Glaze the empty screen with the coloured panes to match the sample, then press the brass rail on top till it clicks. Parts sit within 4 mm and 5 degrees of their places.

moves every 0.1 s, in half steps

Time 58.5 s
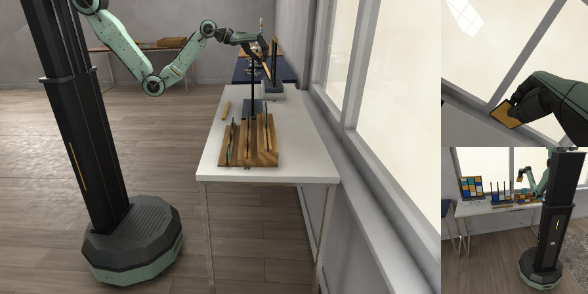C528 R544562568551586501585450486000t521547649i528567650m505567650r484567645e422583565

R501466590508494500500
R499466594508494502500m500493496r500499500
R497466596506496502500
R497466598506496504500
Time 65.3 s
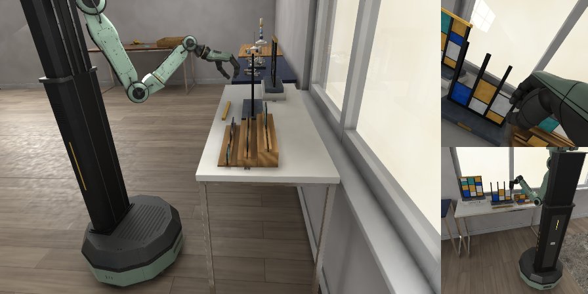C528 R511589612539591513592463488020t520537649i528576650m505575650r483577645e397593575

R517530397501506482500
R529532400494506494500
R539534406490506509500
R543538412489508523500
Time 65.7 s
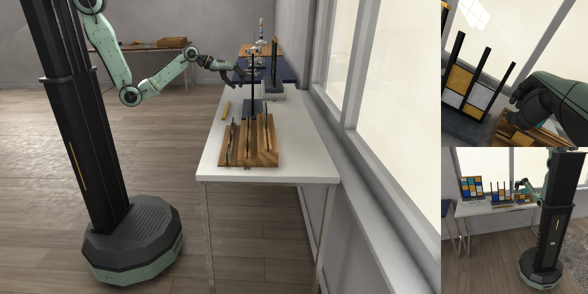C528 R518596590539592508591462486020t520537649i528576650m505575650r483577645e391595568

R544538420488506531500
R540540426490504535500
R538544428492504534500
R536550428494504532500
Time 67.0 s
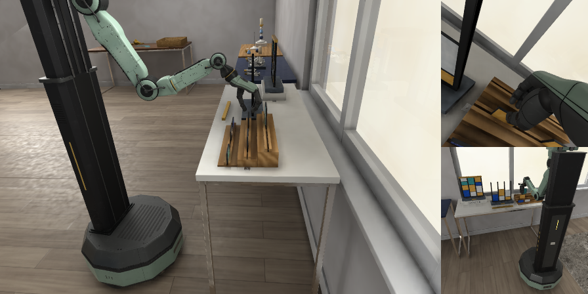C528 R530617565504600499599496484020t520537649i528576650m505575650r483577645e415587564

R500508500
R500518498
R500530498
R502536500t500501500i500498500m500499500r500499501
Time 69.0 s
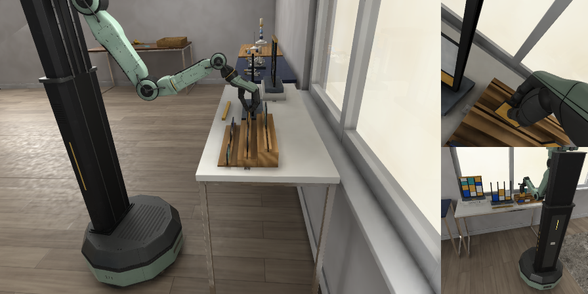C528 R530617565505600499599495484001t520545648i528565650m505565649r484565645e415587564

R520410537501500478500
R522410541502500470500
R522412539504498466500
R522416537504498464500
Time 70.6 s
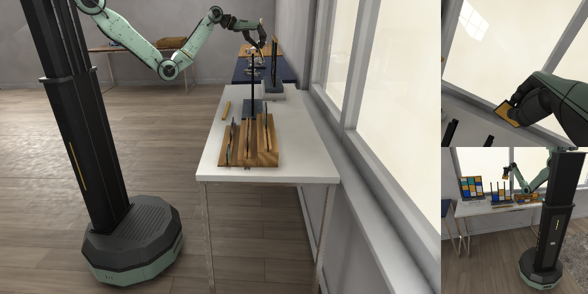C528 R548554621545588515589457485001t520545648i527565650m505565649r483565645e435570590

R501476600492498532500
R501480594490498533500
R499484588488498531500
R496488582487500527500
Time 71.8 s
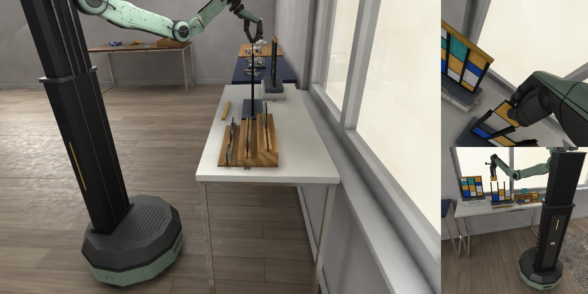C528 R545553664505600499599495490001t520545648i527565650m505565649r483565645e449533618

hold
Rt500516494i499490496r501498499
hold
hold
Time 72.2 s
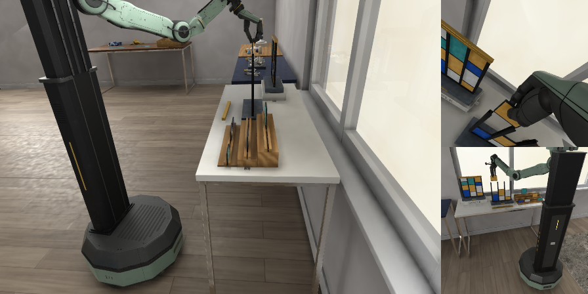C528 R545553665505600499599495490001t520545648i527565650m505565649r484564645e449533618

hold
R498502500500498498500
R498506500498496498500
R498508500498494496500
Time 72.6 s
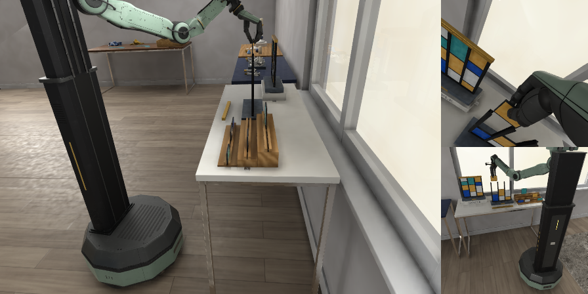C528 R545553664506600499599494491001t520545648i527565650m505565649r484564645e448534618

R498510498500494496500
R496516498500496498500
R498520498500498498500
R500524500
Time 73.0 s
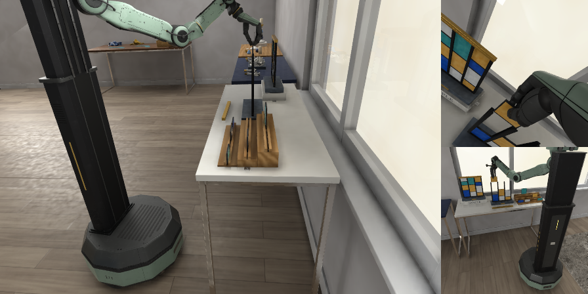C528 R545556664508600499600492494001t520545648i527565650m505565649r484564645e447538617

R500532500
R500546500500502500500
R500566498
R500584498500502500500
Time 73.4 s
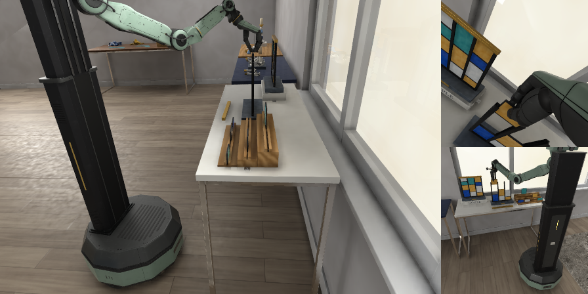C528 R545565664508600499600492494001t520545648i527565650m505565649r484564645e445543615

R500592500t500516495r500499500
R500594500
R500588500
R500578498
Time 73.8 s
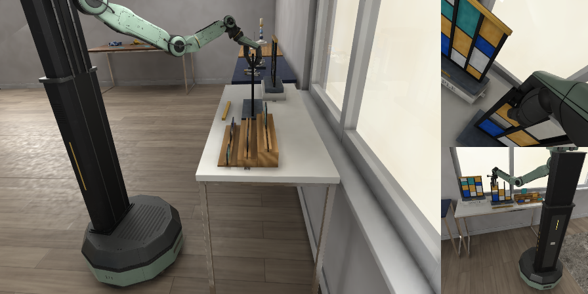C528 R545588664508600498599492493001t520545648i527565650m505565650r484565646e442549613

R500564498
R500546498
R500530500t500512496i500492497m500497498
R500518500t500504499i500497499m500499499r500499500
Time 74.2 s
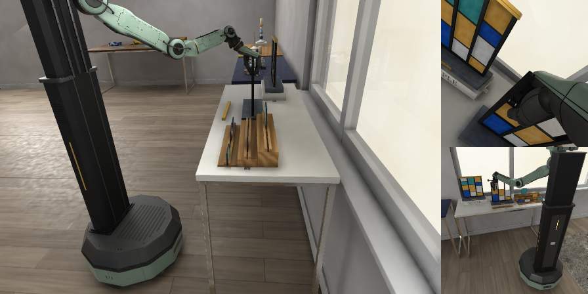C528 R545599664508600499599492493001t520545648i527565650m505565650r484565646e440552612

R500510500t500499500i500501500m500501500r500501500
hold
Ri500501500m500501500r500501500
Rt500499500i500501500m500501500r500502500
Rt500497500i500503500m500503500r500504500
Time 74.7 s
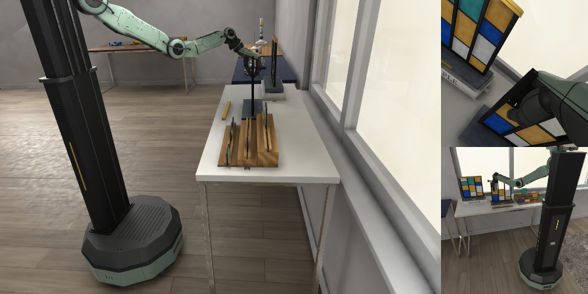C528 R545600664508600499599492493005t520543649i527567650m505567650r484566646e440552612

Rt500493500i500507500m500508500r500508500
Ri500508500m500508500r500509500
Rt500497500
R500498500
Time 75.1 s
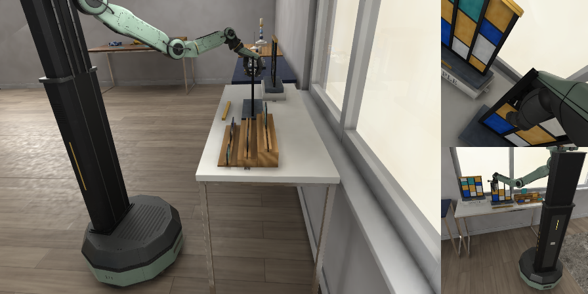C528 R545600664508600499599492493019t520537649i527574650m505575650r484575646e440552612

R500488500
R498474500
R488454501
R476442501
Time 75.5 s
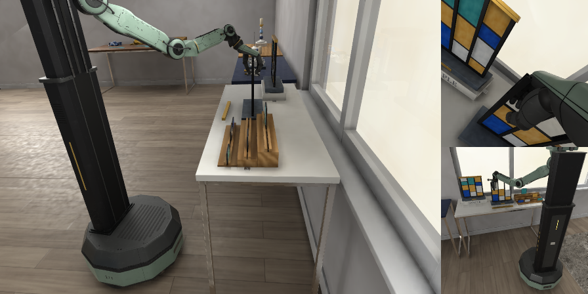C528 R544594664508600499599492493020t520537649i527576650m505576650r484577646e440552612

R454450502
R432466504
R422476506
R422480504500500500500
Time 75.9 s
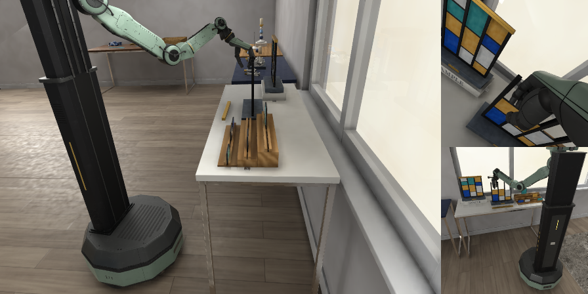C528 R533586665509600499599491493020t520537649i527576650m505576650r484577646e433560612

R425490490502500498500
R432500469506500496500
R443510447509500489500
R454518428513500485500
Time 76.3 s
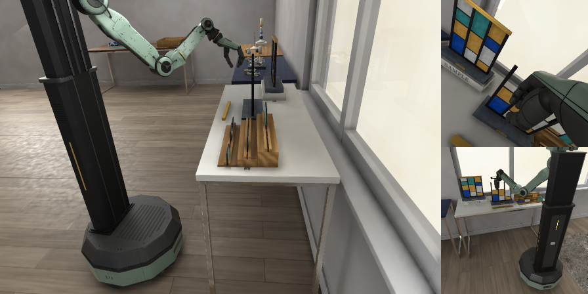C528 R517585659514599504599486493020t520537649i527576650m505576650r484577646e421573605

R466526418515502481500
R474530417515502477500
R478532415515502475500
R479534409513502475500
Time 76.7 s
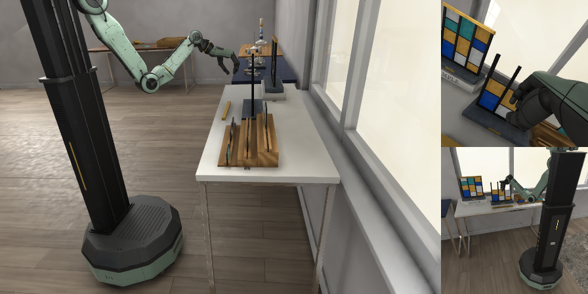C528 R512590644528595514596473490020t520537649i527576650m505576650r484577646e405588587

R483538401511504477500
R489540398505504482500
R495542402499506490500
R501542406494506500500
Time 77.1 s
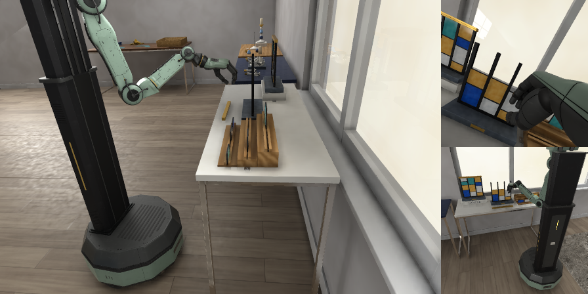C528 R509597623542589519590460486020t520537649i527576650m505576650r484577646e388595572

R507542407489506511500
R509542407485506521500
R509544409485506529500
R510544415486506531500
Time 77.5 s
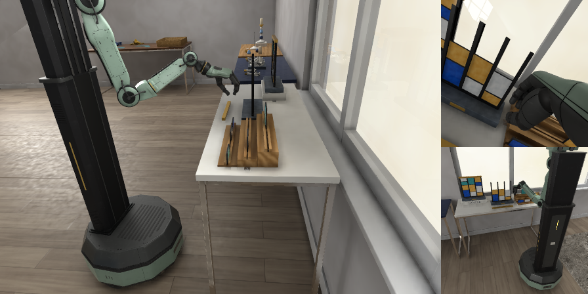C528 R510608600530595508595471485020t520537649i527576650m505576650r484577646e388595569

R510548421488504533500
R508556425490504531500
R507558436491502526500
R504558454495502518500
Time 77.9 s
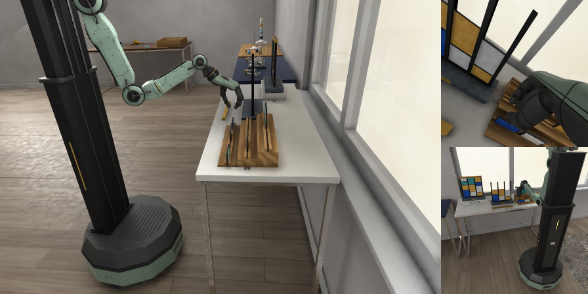C528 R511620583508600501598492484020t520537649i527576650m505576650r484577646e396594567

R503550474496502508500
R499536488498500504500
R498522496
hold
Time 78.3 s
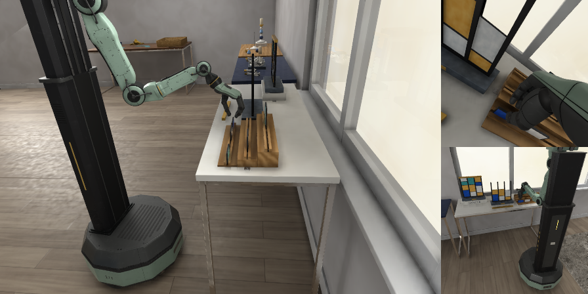C528 R511628580503600500599497484020t520537649i527576650m505576650r484577646e396594567

R500502500
hold
hold
hold
R502510500
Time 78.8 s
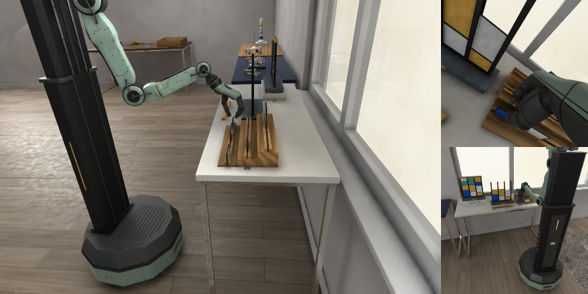C528 R511629580503600499599496484020t520537649i527576650m505576650r484577646e396594567

R502520500
R502530498
R502534498t500502500i500499500m500499500r500497500
R500530500t500505500i500495500m500495500r500494500
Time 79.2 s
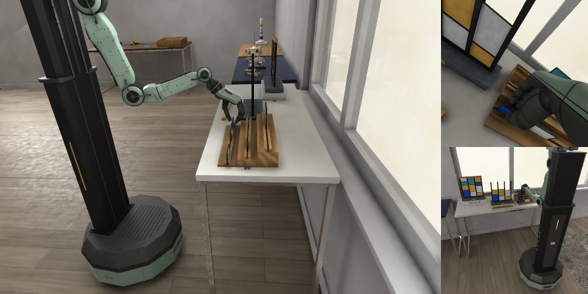C528 R512636579503600499599497484018t520538649i527575650m505575650r484575646e395594566

R500518500
R500508500t500505500i500495500m500495500r500494500
Rt499504500i500495500m500495500r500494500
Rt499504500i500495500m500495500r500494500
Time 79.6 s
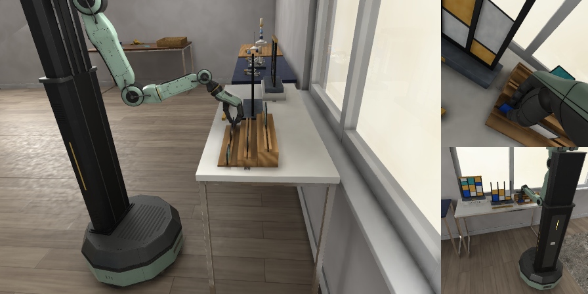C528 R511638579503600499599497484007t520543649i527569650m505569650r484568646e395594566

Rt500499500i500495500m500495500r500497499
Ri500495500m500495500r500499499
Rt500506498i500498499m500500499r500498499
Rt501515496i500496498m500500499
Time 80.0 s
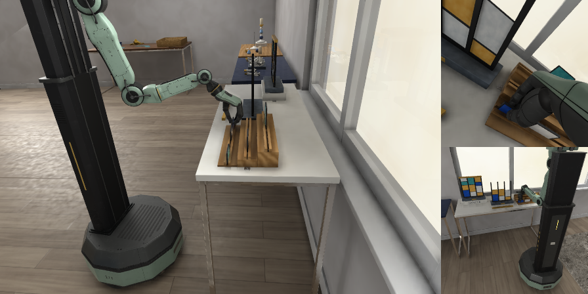C528 R511638579503600499599497484003t519542649i527564650m505565650r484566646e395594566

Rt502520494i500494497m500498498r500498499
R500498500t502519494i499492497m500496498r500496499
R500486500m500495498r501496498
R500470500r501495498
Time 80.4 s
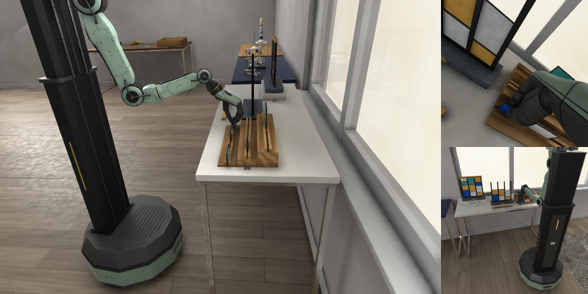C528 R511636579503600499599497484001t519545649i527564650m505566650r484567646e395594566

R502446502500502498500m501495498
R500426506500502496500r500496498
R499410518501500486500i500489496
R497404526505498476500
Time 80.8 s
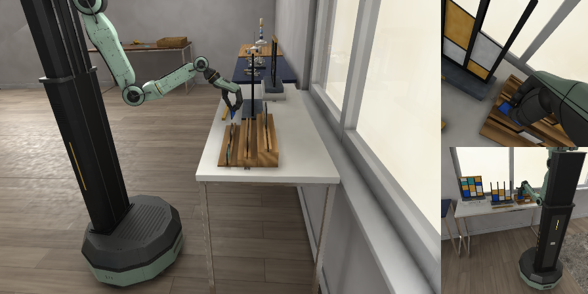C528 R512619582511599500598489484001t520545649i527565650m506565649r484564644e396594567

R496406530506498470500
R493410528506498466500t501517494r501500500
R489412529508496466500
R490408531508496466500
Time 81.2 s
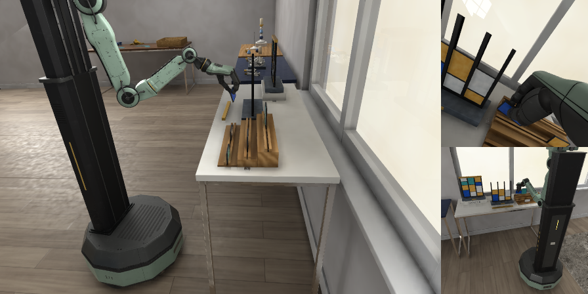C528 R511598589536593506592465485001t520545649i527565650m506565649r485565645e389595567

R498406534509498472500
R506406538507498484500
R522410543502496498500
R534416544499496510500
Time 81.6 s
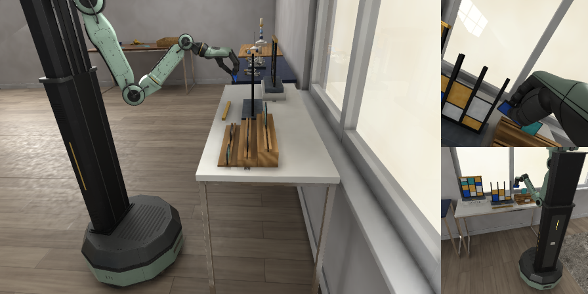C528 R514578598544589510589457485001t520545649i527565650m506565649r485565645e394594570

R540430542497498520500
R544442538495498524500
R544448536493498524500
R546452536493498524500
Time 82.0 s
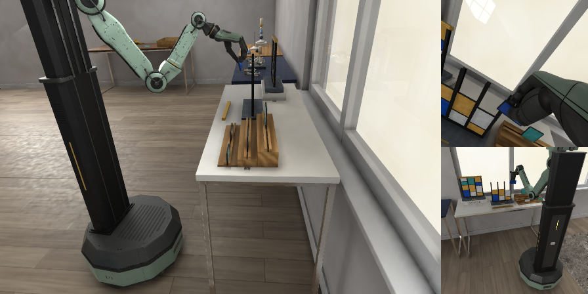C528 R523566606527596507596473488001t520545649i527565650m506565649r485565645e419583580

R548458538493498526500
R552458539491500526500
R558458543491500524500
R558464543493500518500
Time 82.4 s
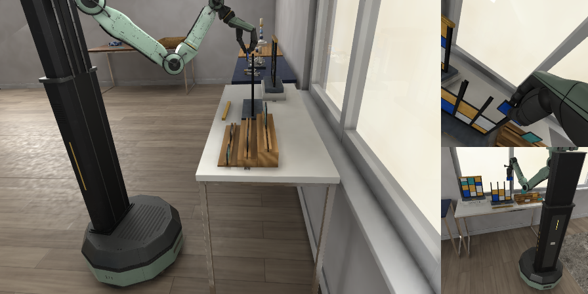C528 R534557615508600501599492489001t520545649i527565650m506565649r485565645e440565590

R548478534497500510500
R533494522498498504500t500517494r499499500
R517510511
R504516502
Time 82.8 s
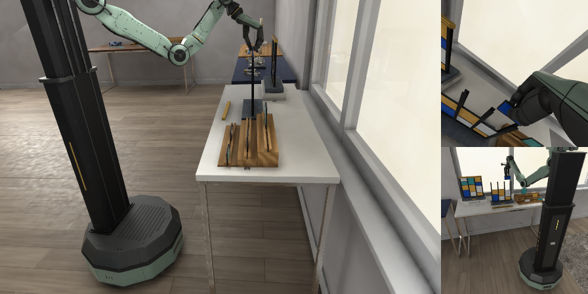C528 R540557619504600499599496490001t520545649i527565650m506565649r484565645e447556593

R500510500
hold
hold
hold
hold
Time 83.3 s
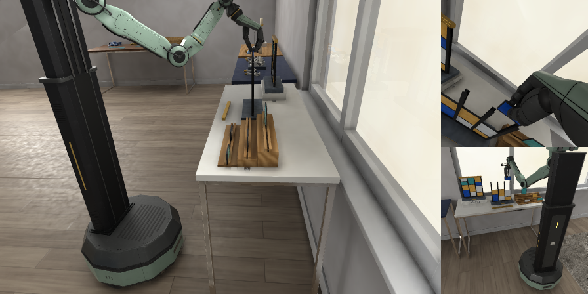C528 R540558619505600499599495490001t520545649i527565650m506565649r483565645e446557593

R498504498502498498500
R498510498502496498500
R498514498502494498500
R500516500
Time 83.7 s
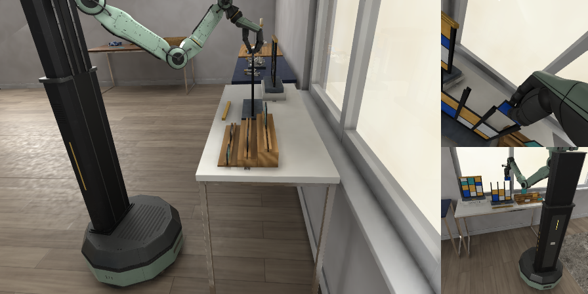C528 R540559619506600500600494493001t520545649i527565650m506565649r483565645e445559592

R500520500500498498500
R500526500
R500536500
R500550500
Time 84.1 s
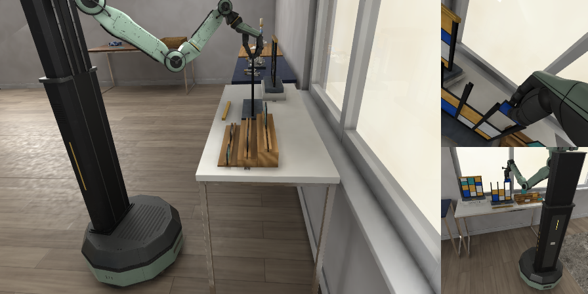C528 R540567619507600500600493494001t520545649i527565650m506565650r483565645e443563591

R500572498t499516494r501498499
R500586498500502500500
R500586500
R498574500
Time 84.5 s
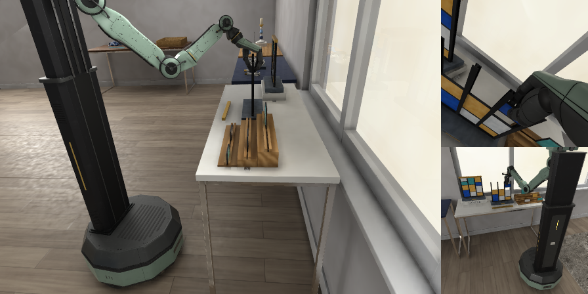C528 R540585619506600500600494493001t520545648i527565650m506565649r484565645e436569588

R498554500
R500536500t499513496i500492497m500497499r500499500
R500520500t500504499i500497499m500499500
R500510500t500499500i500501500m500501500r500501500
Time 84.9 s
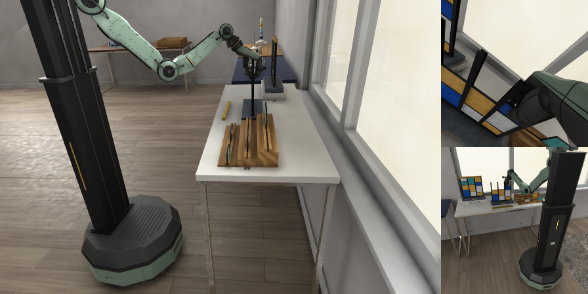C528 R540592619507600500600493493002t520544649i527565650m505565650r484565645e433572587

R500504500
Ri500501500m500501500r500501500
Rt500499500i500501500m500501500r500502500
Rt500497500i500503500m500503500r500503500
Rt500493500i500508500m500507500r500508500
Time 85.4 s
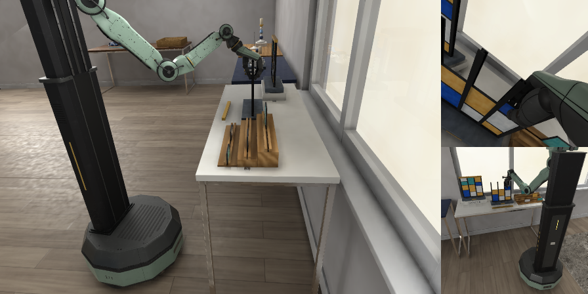C528 R540592619507600500600493493007t520542649i527568650m505567650r484567645e433572587

Ri500508500m500508500r500508500
Rt500497500r500506500
Rr500503500
R500498500
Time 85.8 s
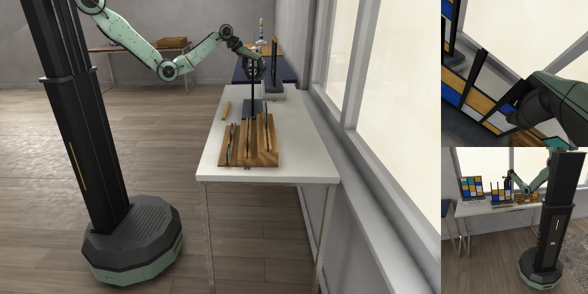C528 R540592619507600500600493493019t520537649i527575650m505575650r484575645e433572587

R500488500
R498472500
R488452501
R474442501
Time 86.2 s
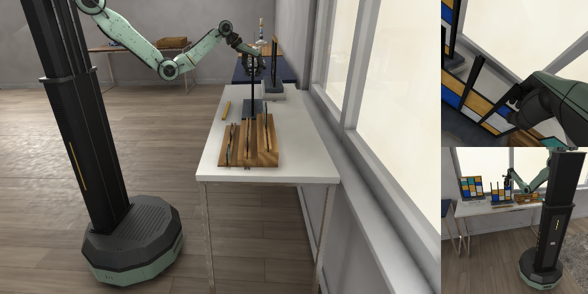C528 R539587619507600500599493493020t520537649i527576650m505575650r484576645e434571588

R452450503
R432466506
R424478506
R430486500
